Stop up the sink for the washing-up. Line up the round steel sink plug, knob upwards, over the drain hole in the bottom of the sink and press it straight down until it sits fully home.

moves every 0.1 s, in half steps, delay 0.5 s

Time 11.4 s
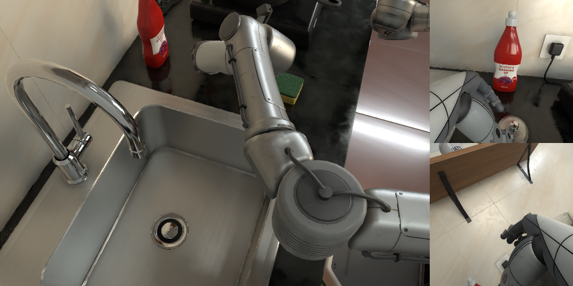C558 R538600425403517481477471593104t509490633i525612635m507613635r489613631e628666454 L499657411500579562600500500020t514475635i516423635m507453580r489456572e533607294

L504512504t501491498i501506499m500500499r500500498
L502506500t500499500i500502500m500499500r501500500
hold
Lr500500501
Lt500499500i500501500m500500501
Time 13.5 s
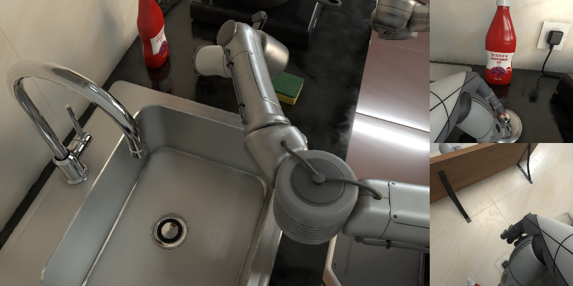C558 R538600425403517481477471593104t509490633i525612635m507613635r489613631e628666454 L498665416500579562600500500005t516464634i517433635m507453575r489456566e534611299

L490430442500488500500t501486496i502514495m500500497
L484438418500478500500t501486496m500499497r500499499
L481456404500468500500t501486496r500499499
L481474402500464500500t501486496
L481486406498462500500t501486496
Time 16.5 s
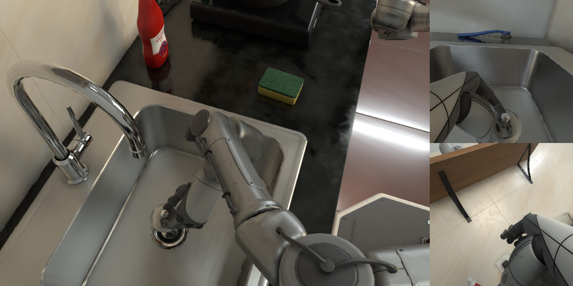C558 R538600425403517481477471593104t509490633i525612635m507613635r489613631e628666454 L474686321439579508514500599006t516464634i517433635m507452568r489454560e534613270

Lt500485496
Lt500486496
Lt500486495
Lt500486495
Lt500486495
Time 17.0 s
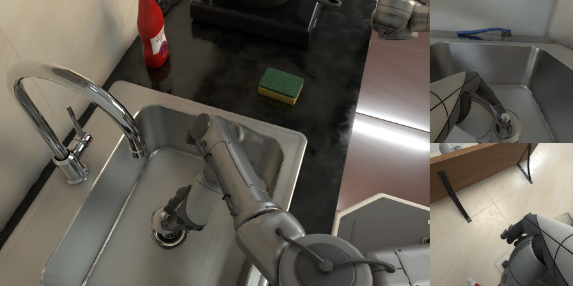C558 R538600425403517481477471593104t509490633i525612635m507613635r489613631e628666454 L474687321439579508514501599006t516464634i517433635m507452568r489454560e534613270

L502498500t500486496
Lt500486496
L502510502t500486496
L502532502502500500500t500485496
L502552502t500485496
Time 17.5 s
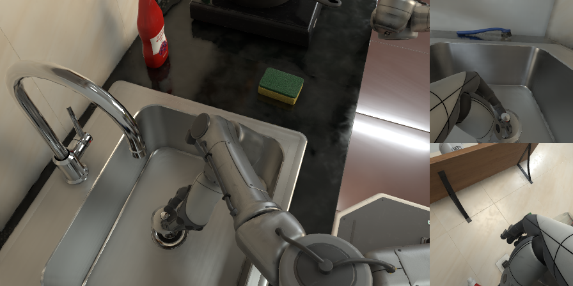C558 R538600425403517481477471593104t509490633i525612635m507613635r489613631e628666454 L474687321439579508514501599006t516464634i517433635m507452568r489454560e534613271

L502562500t500485495
L502558500t500486495
L504552500t500486495
L504538500t500486496
L504528500t500486496
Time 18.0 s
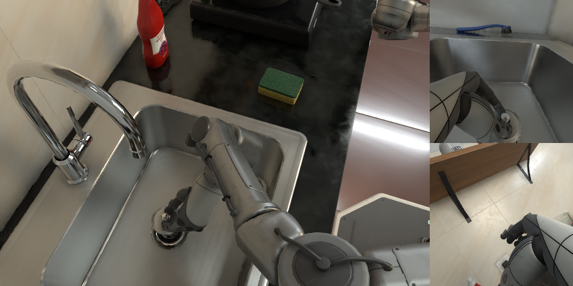C558 R538600425403517481477471593104t509490633i525612635m507613635r489613631e628666454 L474694322439579509514500599006t516464634i517433635m507452568r489454560e534617272

L502520500t500486496
L502516500t500485495
L502514500t500485495
L502516498t499486496
L502520498t499487496
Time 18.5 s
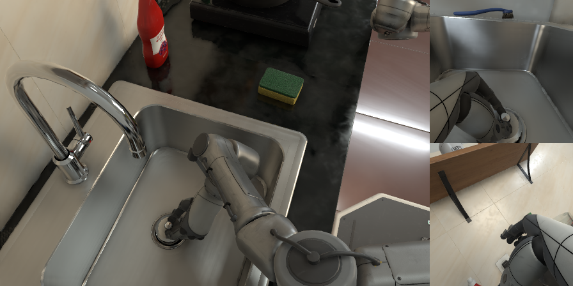C558 R538600425403517481477471593104t509490633i525612635m507613635r489613631e628666454 L475706322439579509514500599006t516464634i517433635m507452568r489454560e535625275

L502526498t499487496
Lt501487496
L500528496t501487496
Lt501487496
Lt501487496
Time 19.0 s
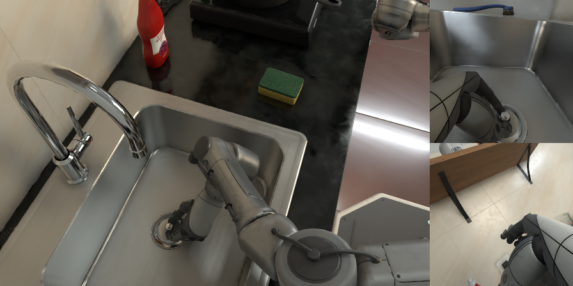C558 R538600425403517481477471593104t509490633i525612635m507613635r489613631e629666454 L475708323438578509514499599005t516463634i516432635m507452568r489454560e535626276

Lt501487496
L500524496t501487496
L500518494t501487496
L500512494t501487496
L500508494t501487496
L500506494t501487496
Lt501487496
Lt501487496
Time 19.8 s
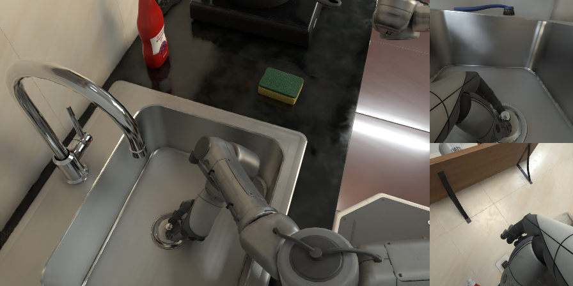C558 R538600425403517481477471593104t509490633i525612635m507613635r489613631e629666454 L475708323438578509514499599005t516463633i517432635m507452568r489454560e536627276

Lt501486496i502514496
Lt501486496
L502504496t501486496
L500502496t501486496
L500500496t501493498i501507498
Lt500499500i500499500
Lt500500499
L502500498t500500499i500499500
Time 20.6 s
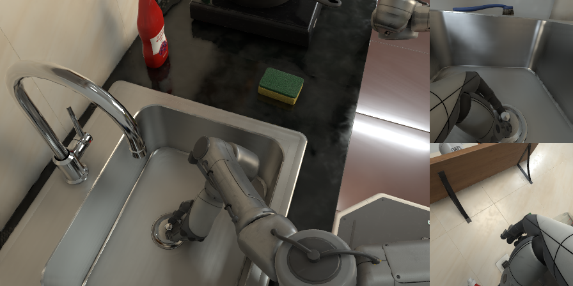C558 R538600425403517481477471593104t509490633i525612635m507613635r489613631e628666454 L474708322439579509514499599005t516464634i517433635m507452568r489454560e535626276

Lt500500499i500499500
Lt500501500i500498500
Lt499505500i500495500m500500501r500500501
Lt499510501i500493500m500500502r500502505
Lt498511501m500502508r500501506
Lt498511501m500501509r500501506
Lt498511501m500501508r500501506
Lt498510501m499500505r500501505
L502500502
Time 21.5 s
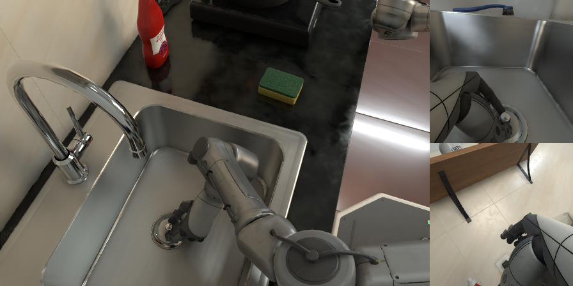C558 R538600425403517481477471593104t509490633i525612635m507613635r489613631e628666454 L474708322439579509514500599011t516468633i517428635m507452568r489454561e535626276

Lt499509501
L502500502
L502498502m500500501
L502490502
L502476502t499506501
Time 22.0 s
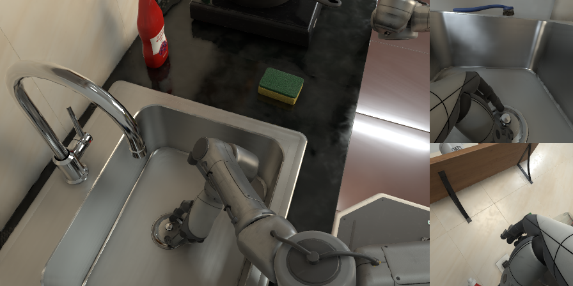C558 R538600425403517481477471593104t509490633i525612635m507613635r489613631e628666454 L474708322439579509514500599020t514475634i517423635m507453579r489456571e535626275

L504456498t500498500
L508436496t501494500
L514418494t501493499
L522404491500502500500
L532398487500510500500
L540394483500520500500
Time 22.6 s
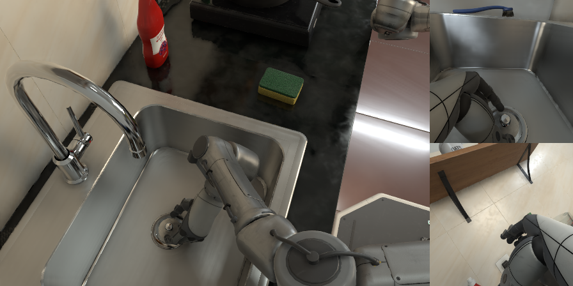C558 R538600425403517481477471593104t509490633i525612635m507613635r489613631e628666454 L475705322439579509514500599028t513483635i517423635m506454580r489456571e535623274

L543396481500528500500
L547398479500532500500
L545404479500532500500
L540416483500526500500
L530436487500518498500
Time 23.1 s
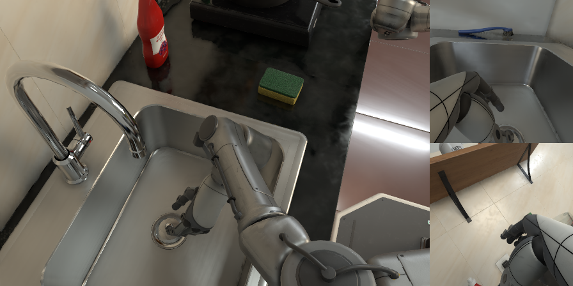C558 R538600425403517481477471593104t509490633i525612635m507613635r489613631e628666454 L480682320439579512519499598021t514475634i517423635m506454580r489456571e535606263

L520452493500512498500
L512472496
L506486498
hold
hold
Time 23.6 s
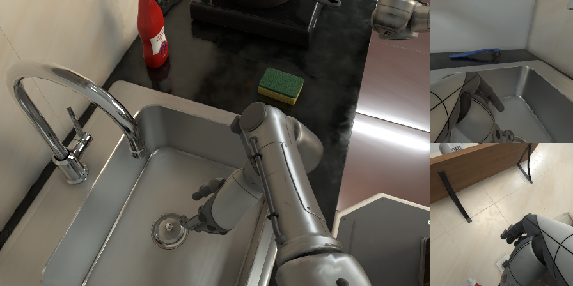C558 R538600425403517481477471593104t509490633i525612635m507613635r489613631e629666454 L491658315444578527543499590020t514475634i517423635m506454580r489456571e541590245

hold
hold
hold
hold
hold
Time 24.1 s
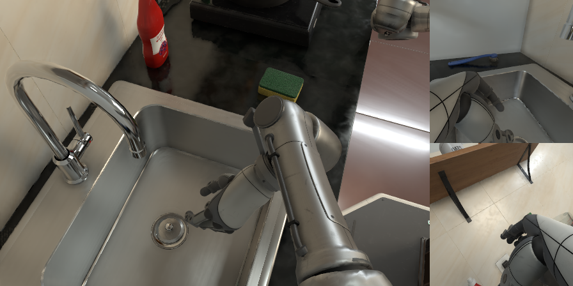C558 R538600425403517481477471593104t509490633i525612635m507613635r489613631e628666454 L493653315446579529547499589020t514475634i517423635m506454580r489456571e542587243

hold
hold
hold
hold
hold
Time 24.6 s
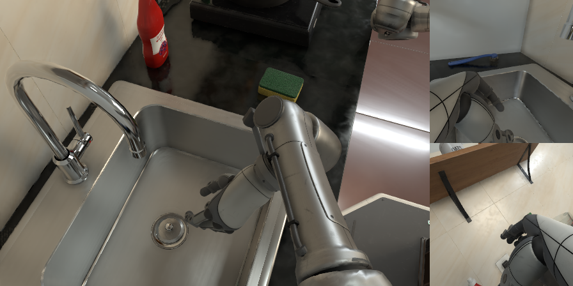C558 R538600425403517481477471593104t509490633i525612635m507613635r489613631e628666454 L493653315446579529546499589020t514475634i517423635m506454580r489456571e542587243

hold
hold
hold
hold
hold
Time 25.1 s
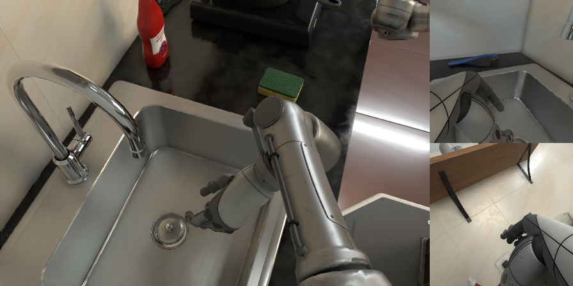C558 R538600425403517481477471593104t509490633i525612635m507613635r489613631e628666454 L493653315446579529546499589020t514475634i517423635m506454580r489456571e542587243

done
